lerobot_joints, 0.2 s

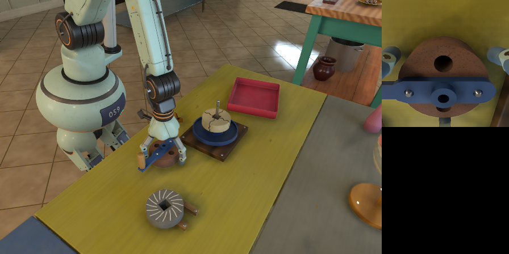R joints 18 30 124 8 20 -78, 355 -126 21, -1 1 -100, 61 79 0, 114, tips 0 -67 147, 56 31 147, -55 31 147. Torso joints 269. Base. Camera 679 -655 638, -31 70 -64, 90 43 3
{"j1.pos": 18.3, "j2.pos": 29.9, "j3.pos": 123.6, "j4.pos": 8.4, "j5.pos": 19.5, "j6.pos": -78.1, "grip.pos": 80, "thumb_x.pos": 0.0, "thumb_y.pos": -66.8, "thumb_z.pos": 147.1, "index_x.pos": 56.0, "index_y.pos": 31.3, "index_z.pos": 147.2, "middle_x.pos": -55.5, "middle_y.pos": 31.1, "middle_z.pos": 147.2, "t1.pos": 269.2, "forward.pos": 0.0, "left.pos": 0.0, "turn_left.pos": 0.0}

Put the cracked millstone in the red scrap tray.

{"j1.pos": 18.3, "j2.pos": 29.9, "j3.pos": 123.6, "j4.pos": 8.4, "j5.pos": 19.6, "j6.pos": -78.2, "grip.pos": 85, "thumb_x.pos": 0.0, "thumb_y.pos": -68.8, "thumb_z.pos": 146.9, "index_x.pos": 59.1, "index_y.pos": 34.4, "index_z.pos": 147.1, "middle_x.pos": -59.7, "middle_y.pos": 34.2, "middle_z.pos": 146.9, "t1.pos": 269.3, "forward.pos": -0.1, "left.pos": -0.1, "turn_left.pos": 0.0}
